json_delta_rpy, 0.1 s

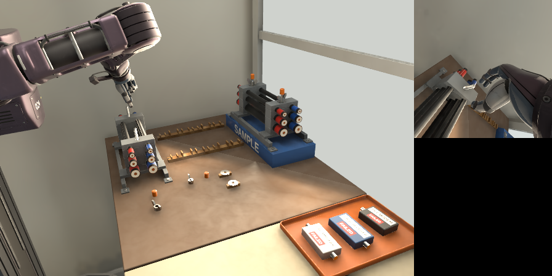R 356 186 184, 23 0 -97, 2 100 0, 41, tips 13 13 104, 20 67 105, 6 67 105, -8 34 55, -18 33 50. Base. Camera 284 -857 529, 28 85 -44, 94 -34 -7

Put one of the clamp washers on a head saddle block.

{"arm": {"position": {"x": 12.8, "y": -18.0, "z": -1.6}, "rotation": {"roll": 0.1, "pitch": 0.9, "yaw": -1.3}, "grip": 0.43, "thumb": {"thumb_x": 0.5, "thumb_y": 1.7, "thumb_z": 0.0}, "index": {"index_x": 0.0, "index_y": -2.1, "index_z": 0.0}, "middle": {"middle_x": 0.0, "middle_y": -1.1, "middle_z": -0.1}}}
